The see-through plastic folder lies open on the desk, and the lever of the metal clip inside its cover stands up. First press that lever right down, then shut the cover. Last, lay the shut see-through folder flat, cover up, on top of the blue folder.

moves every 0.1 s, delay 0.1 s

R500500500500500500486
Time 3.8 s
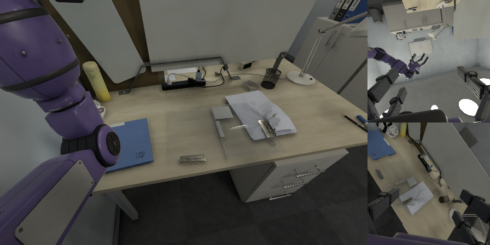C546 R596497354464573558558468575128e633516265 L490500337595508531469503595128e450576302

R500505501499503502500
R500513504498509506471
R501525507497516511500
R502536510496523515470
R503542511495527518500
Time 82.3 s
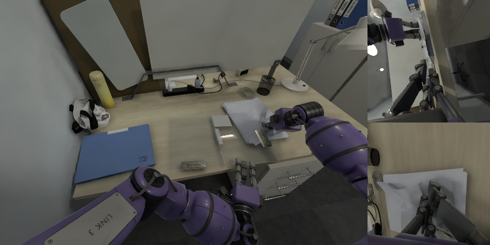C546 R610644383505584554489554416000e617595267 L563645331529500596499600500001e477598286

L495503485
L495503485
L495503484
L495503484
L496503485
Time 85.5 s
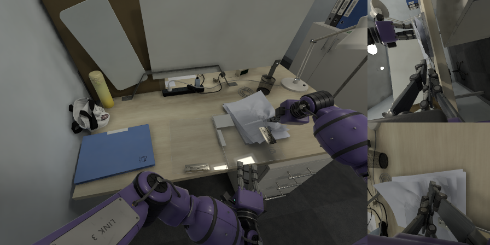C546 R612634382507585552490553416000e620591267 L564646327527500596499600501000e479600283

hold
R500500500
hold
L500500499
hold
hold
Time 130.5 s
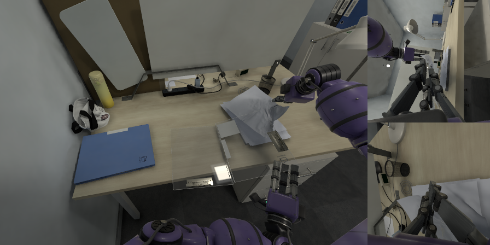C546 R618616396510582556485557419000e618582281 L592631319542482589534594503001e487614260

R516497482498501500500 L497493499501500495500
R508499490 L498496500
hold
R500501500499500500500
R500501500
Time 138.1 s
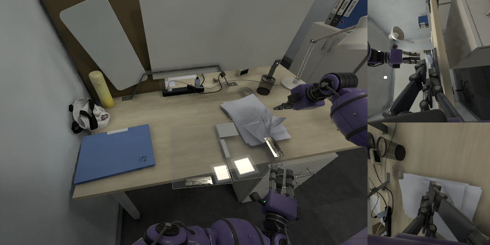C546 R616621390492584553513554417000e622582274 L594644321544495590508600501001e490613259

R493507501500492500500 L500501500
R496515500500496500500
R499524499
R501530499
R500532500
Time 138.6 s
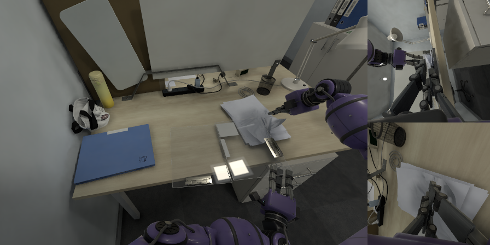C546 R612629390485584552524554419000e620584275 L594644321545496589506600501001e490613260

R499531500
R500528500
R501522500
R500518500
R499516499500500500500
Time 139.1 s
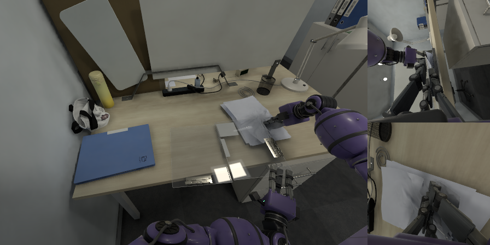C546 R613644391484584552524554419000e616590275 L594644321545496589506600501001e490613260

R500517499
R500519499
R499520499
R499521499
hold
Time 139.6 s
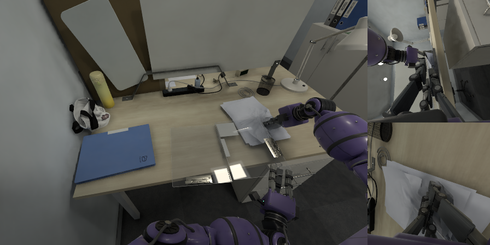C546 R613645391484583554524556421000e616591275 L595644322545496589506600501001e490613261

hold
L500501500
L498501498500499500500
L496501497
L494501497
L494501497500498499500
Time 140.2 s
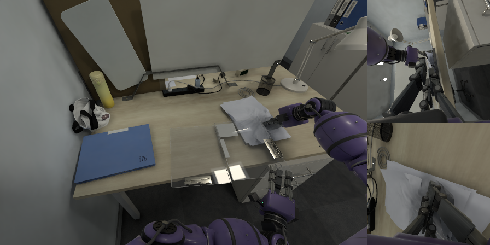C546 R613645391484583554524557421000e616591275 L593644321546496589506600501001e488614261

L494501497500497499500
L493501496
L493501496500496499500
L493501497
L494501498500496500500
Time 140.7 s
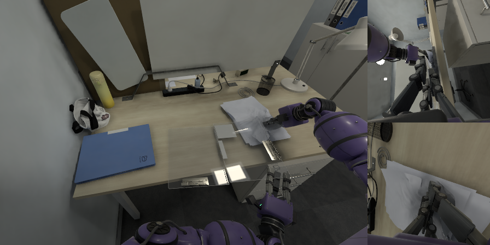C546 R613645391484583554524557421000e616591275 L591644318545496589506600501001e485615261

hold
L498501501
hold
hold
hold
L497502500
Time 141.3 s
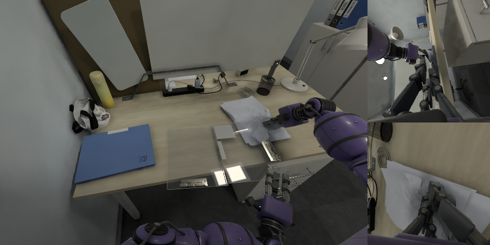C546 R613645391484583554524557421000e616591275 L589644318545497589506600501001e483616260

L495502499
L494502498
L494501498500496500500
L494501498
L493501498
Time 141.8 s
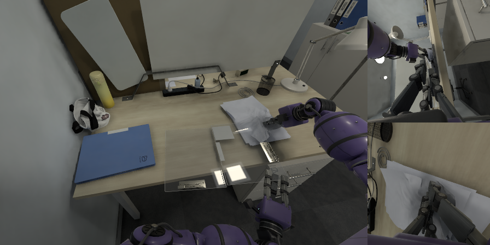C546 R613645391484583554524557421000e616591275 L587644316543497590506600501001e482617260

L494502498501497500500
L495502498
L496501498500498500500
L495501499
L497502500500498500500
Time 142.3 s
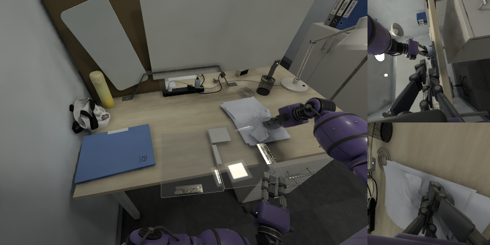C546 R613645391484582554524557421000e616591275 L584644314541496591507600501001e480618258

L498502501
L500501501500498501500
hold
hold
hold
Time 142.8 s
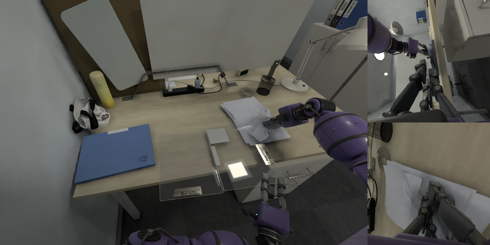C546 R613645391484582554524557421000e616591275 L583644313540496592507600502001e479619258

hold
hold
L501502504
hold
hold
L501502503
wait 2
L501500502
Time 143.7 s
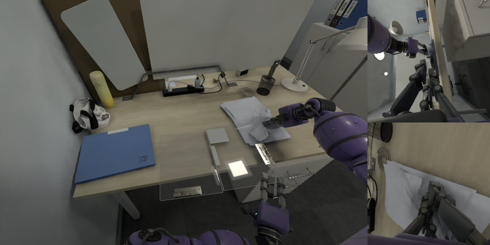C546 R613645391484582554524557421000e616591275 L583644314539496592507600502001e480619258

L500496502500500498500
L499491502501500494500
L498483502502500488500
R500520499 L496475502502499484500e498498505
R500516499 L495472503502499482500
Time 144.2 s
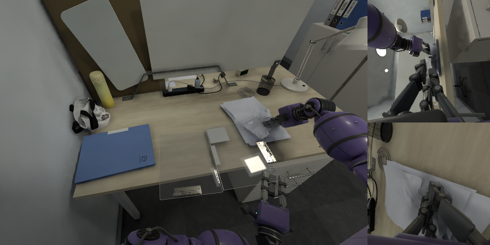C546 R613645391484582554524557421000e616591275 L583639314539491591517599503001e478619258

R499511499 L493473503503499482500
R499503499 L492474503504499482500
R499494500 L491474503503499482500
R500482500e503494502 L490474503503499482500
R500471500e505492501 L489475503503499482500
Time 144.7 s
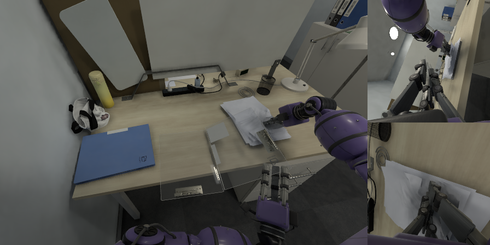C546 R612643390484584552524555420000e617590274 L578624313532475591549587507001e477618259

R500472497501499500500 L488477503503499482500
R501477495502498501500 L487478503503499482500
R501478494502498501500 L486480503503499482500
R500478493503497501514 L484482503503498482500
R497482488505496503508 L483484503504498482500e502498503
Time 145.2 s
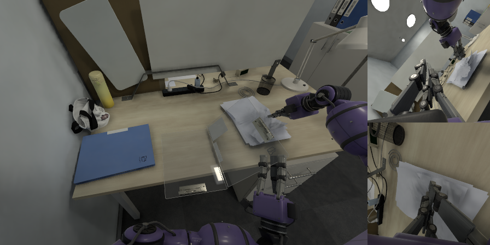C546 R613629389483582554525557421000e621586271 L571611315519461590576564511001e476618260

R493488483506496504512 L483485502504498482500e501498503
R490495480507496504500 L482487502503499482500e500499500
R489499480508495504518 L480488502503498482500e500500499
R489500479508495505500 L479491502503498482500e500501498
R489501479508495505506 L479493501503499482500e500501497
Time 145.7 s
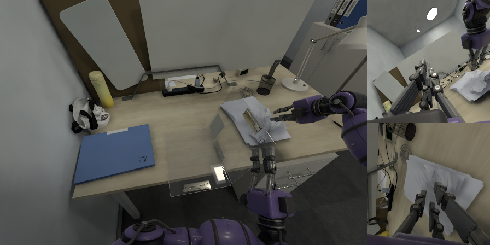C546 R609623380474574562527567431018e625589258 L561603317502452588593534516001e477618260

R489500479508495505500 L478495500503499482500e499501497
R489501479507495505507 L476497499503499482500e498503495
R489501478507495504500 L476500498503499482500e498508486
R489500479508495504507 L475501498503498481500e498510482
R489500478508495505500 L475503497503498481500e498510478
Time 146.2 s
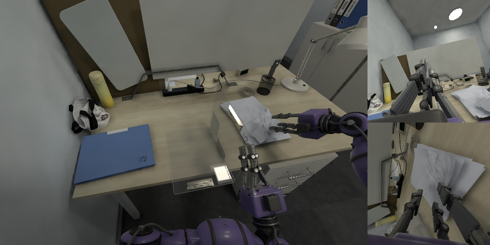C546 R603623368462562569527578444031e623596242 L548601317484449585598499518001e475620257

R489500479508495505506 L474505496503499482500e497510478
R489500479508495504500 L473508496503499482500e496510476
R488501479508495504507 L473510495503500482500e495509476
R489500479508495505500 L473511495503500482500e496508474
R489500478507495505506 L473513495503499482500e497507475
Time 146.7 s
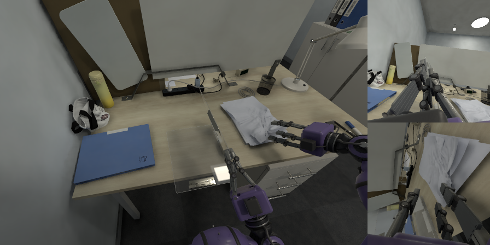C546 R597623356452548573524588459051e617603228 L534604315466452581592464518001e474625245

R489500478507495505500 L475516495503499482500e499507474
R489500480508495504504 L476517495503500481500e499506476
R491500484506496503500 L477518495502500481500e501504474
R494500488504497503500 L478520496502500482500e501503477
R497500494 L480522496503500482500
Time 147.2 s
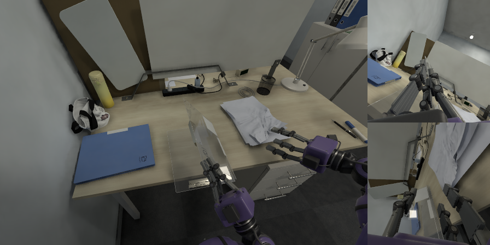C546 R591622345442533574520594473061e609609217 L520612312450463578573433514001e473628232

R499501498 L482524496503500482500
L483525497503500482500
L485524497503500483500
L489521498502499485500
L493516498501499489500
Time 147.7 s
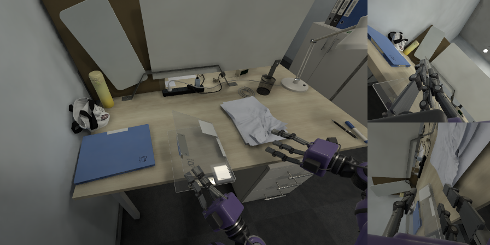C546 R591622343441531574519595475061e607610216 L510625310441476577547412509001e472629226

L496508499501500494500
L499503500500500498500
L500500500
hold
L500500500500500500524
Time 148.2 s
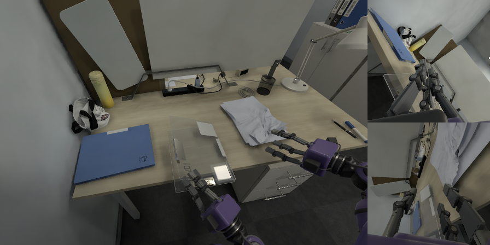C546 R591622343441531574519595475061e607610216 L508630310438482576537407508001e472629225

hold
hold
hold
hold
hold
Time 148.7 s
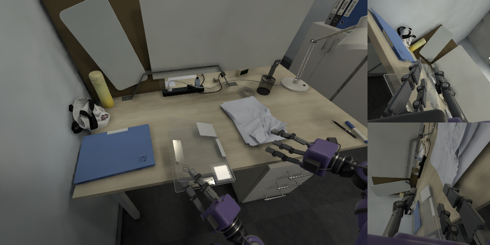C546 R591622343441531574519595475061e607610216 L508630310438482576537407508030e472629225

hold
L498500499499501496500
L496501499498501492504
L495502498497501491500
L495501497496501491509
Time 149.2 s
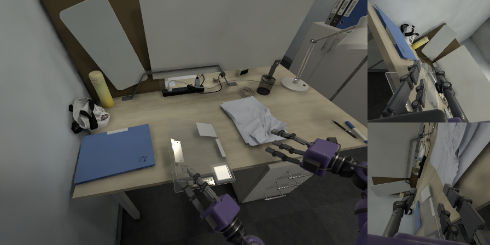C546 R591622343441531574519595475061e607610216 L507630309437488577529405509030e471630223

L493501497494501490500
L491503496492502489504
L490503496490502489500
L489503496490502489500
L489503496490503489503
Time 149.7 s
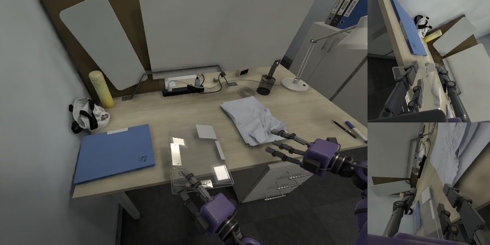C546 R591622343441531574519595475061e607610216 L503631307440512579510403523043e468630216

L489505496489504489504
L490505497489504489500
L491505498490503489500
L492506498490503490500e494500492
L494507497490503490500e495500493
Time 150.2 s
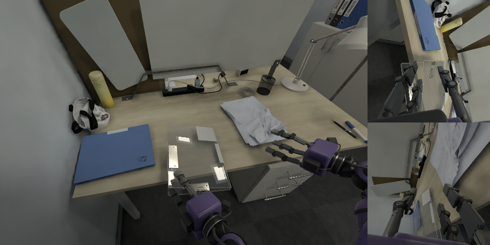C546 R591622343441531574519595475061e607610216 L497634306451540577492410542047e464631207

L494508497490502489500e499499493
L495508498490502489500
L497508498492502490500
L498507498494502492500
L499506497497501494500
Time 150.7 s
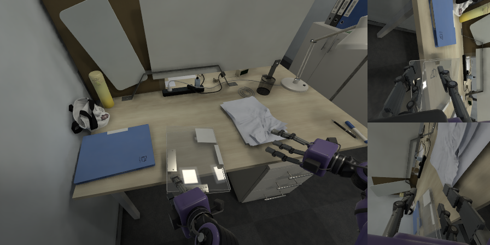C546 R591623343441531574519595475061e607610216 L494638304464561570478421558047e463630203

L500505496500500496500
L500505496501500497500
L500503496500500497500
L500502495500500498500
L500500493
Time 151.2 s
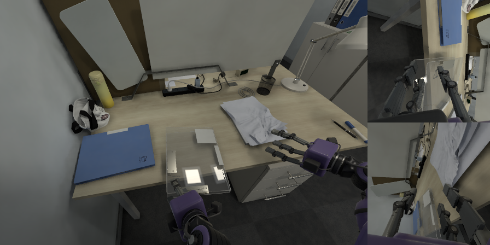C546 R591623343441531574519595475061e607610216 L494640303469565570473424558046e462630200

L501499490
L502499489e498499494
L502499493
hold
hold
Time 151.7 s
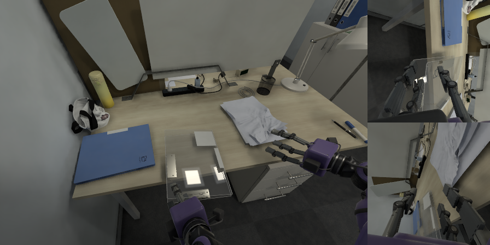C546 R591622343441531574519595475061e607610216 L495640298469564570473423558046e460629196

hold
hold
L500500499
L500500498
L499500498
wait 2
L500500500
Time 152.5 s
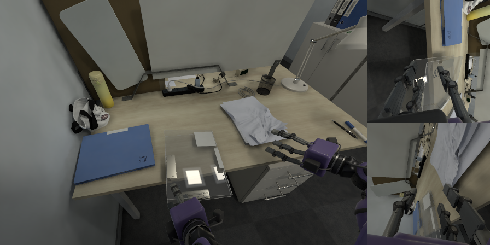C546 R591622343441531574519595475061e607610216 L495640298469564570473423558047e460629196

hold
L501500501499500501500
L501500503498500501500
R493501502500498499500 L503499506496500500500
R484503503499496498500 L505499510494501498500
R474504506498493497500 L505498512494501497500
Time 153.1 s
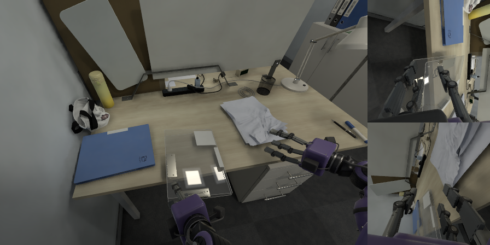C546 R588623344439532573521595476061e607610217 L496639300470567567473426562047e463629198

R465504507497491496500 L505497512494501497500
R460504508496490496500e505499521 L505497512494501497500
R460505508496490496500e504500524 L505497512494501497500
R461505508496490496500e504499526 L506498511493501497500
R461505508496490496500 L506500511493501497500
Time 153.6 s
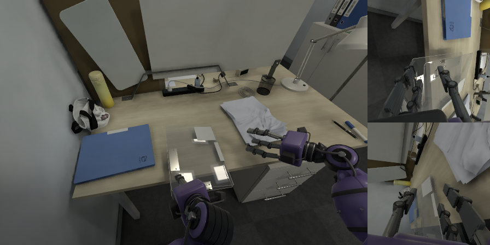C546 R569625348431541559531591474061e610610226 L498638306475576559471436571047e471629206

R461504508497490496500 L506501512494501497500
R461504507497490496500 L505502512494501497500e510498519
R468503506497492496500 L504501509494501498500
R477503504497494497500 L504500507496501499500
R488502502 L503500503498501499500
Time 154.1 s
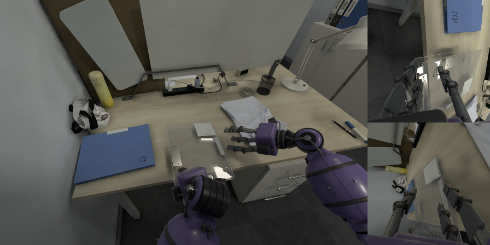C546 R549628352425549544543587475061e611609241 L501639312479584550470446578047e478628216

R497500501500499500500 L501500501
hold
hold
R500500500
hold
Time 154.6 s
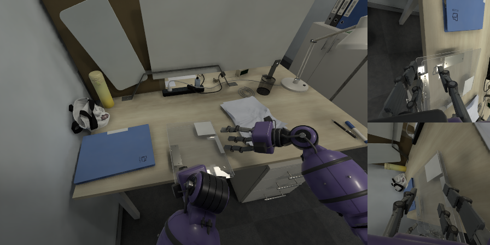C546 R547628352424550542543587475061e611609244 L502639312480585549470447579047e479628217

hold
hold
L500502499
L500504498
L500504498
